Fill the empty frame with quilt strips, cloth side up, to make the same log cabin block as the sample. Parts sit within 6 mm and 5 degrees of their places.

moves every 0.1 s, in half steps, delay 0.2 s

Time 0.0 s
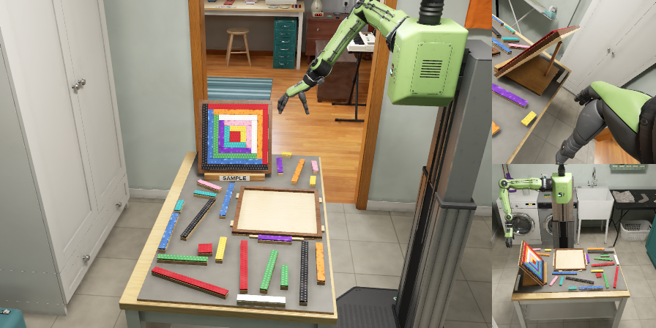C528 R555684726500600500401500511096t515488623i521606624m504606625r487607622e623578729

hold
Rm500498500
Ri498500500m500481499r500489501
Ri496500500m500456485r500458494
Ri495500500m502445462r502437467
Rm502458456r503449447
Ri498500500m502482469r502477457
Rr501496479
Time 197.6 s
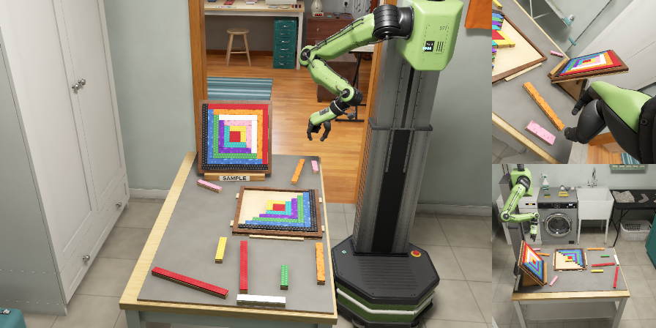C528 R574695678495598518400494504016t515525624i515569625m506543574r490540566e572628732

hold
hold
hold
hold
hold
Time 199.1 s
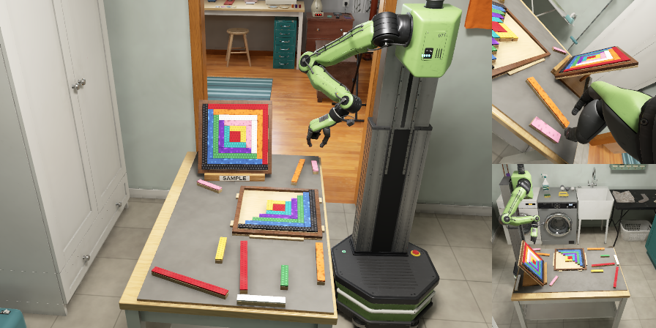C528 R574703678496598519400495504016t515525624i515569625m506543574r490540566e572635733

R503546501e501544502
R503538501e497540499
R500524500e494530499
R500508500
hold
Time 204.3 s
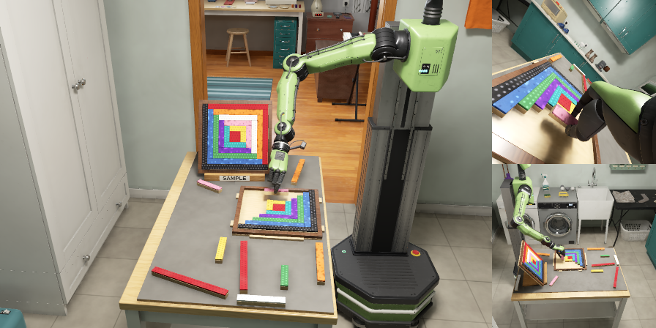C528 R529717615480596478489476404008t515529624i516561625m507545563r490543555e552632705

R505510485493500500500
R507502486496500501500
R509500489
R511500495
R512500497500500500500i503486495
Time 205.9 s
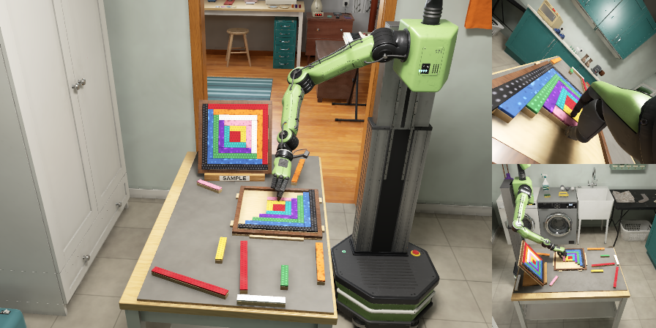C528 R532722611478593471490468406013t515526624i516564625m507545563r490543555e558644708

Ri499503500m500498507r500499506
Rm500499507r500500506
Rm500500506r500499505
Rm500501504r500499504
Rm500500502r500499503
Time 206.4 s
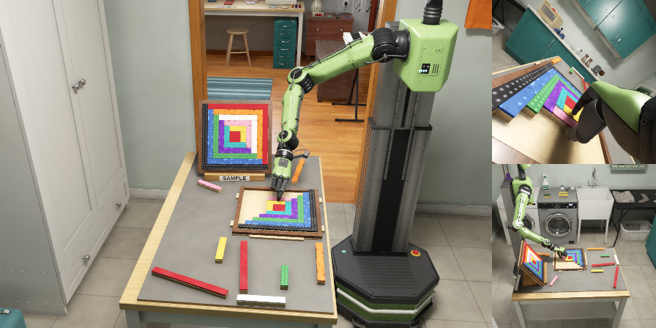C528 R532722611478593471490468406016t515525624i515569625m507543570r490542562e558644708

Rm500500502
hold
R500496500
R500486500e500486500
R501476502e501476502
R501478502e501478502
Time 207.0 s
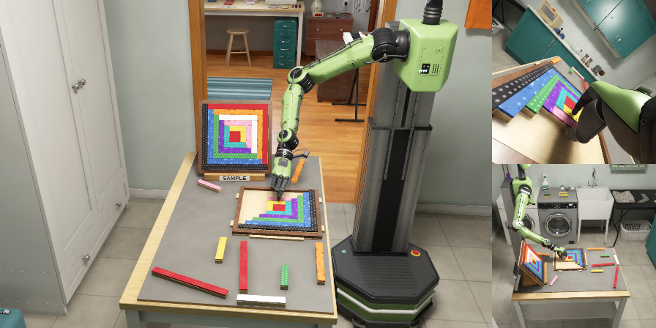C528 R532721611478593471490469406016t515525624i515569625m507543574r490540566e558644708

R501490502
hold
hold
hold
hold
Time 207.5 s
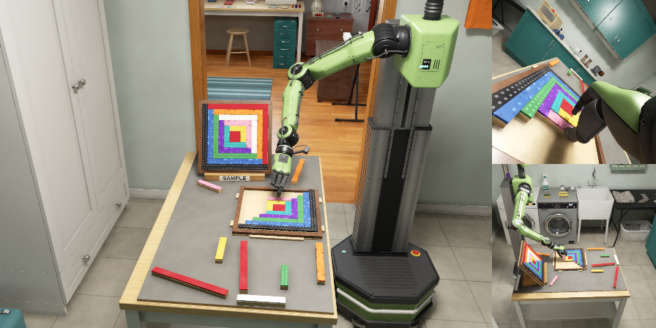C528 R532717611478593471490469406016t515525624i515569625m507543574r490540566e558640708

R503494501500500500500
R502492499
R500492500502500499500
R500494500
R500496500
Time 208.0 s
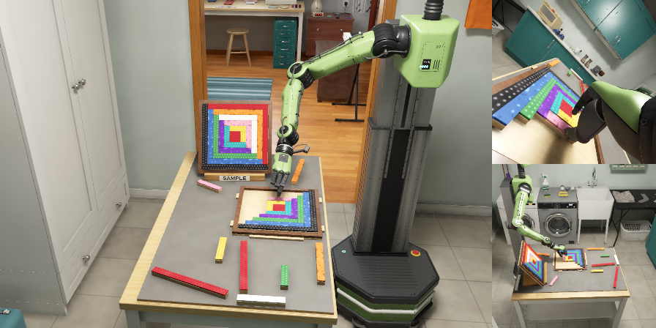C528 R532716611479594472490469406016t515525624i515569625m507543574r490540566e557639707

hold
hold
hold
B503500499
B510500495
B521500488
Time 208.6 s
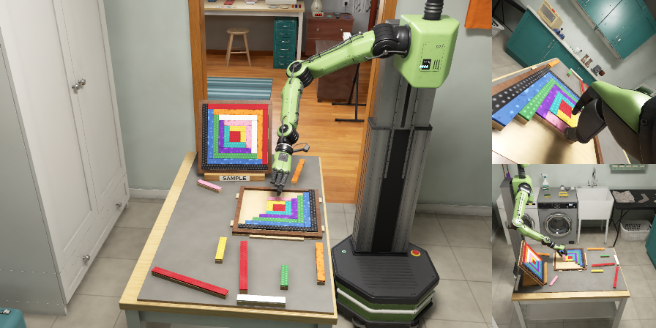C528 R532716611479594472489470405016t515525624i515569625m507543574r490540566e557638707

B532499482
B542499477
B551499474
R499500498 B557499471
B562498467
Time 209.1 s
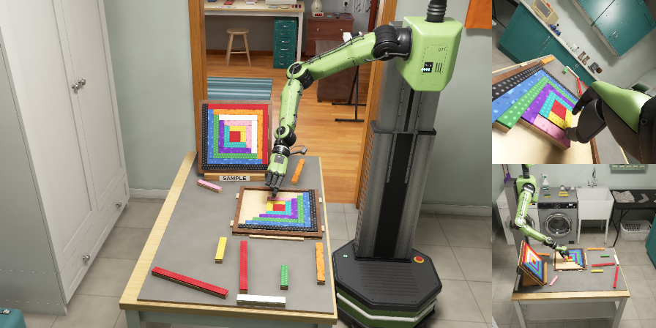C528 R526716606478594473485469406016t515525624i515569625m507543574r490540566e556638700

B564498465
B565498466
B564498467
B560498468
B555498471
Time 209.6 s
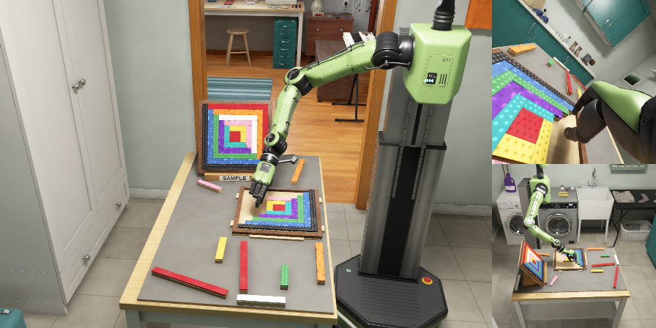C528 R511716591475594476473470409016t515525624i515569625m507543574r490540566e552637681

B548499476
B539499481
B530499484
B519499490
R502498503 B508499497
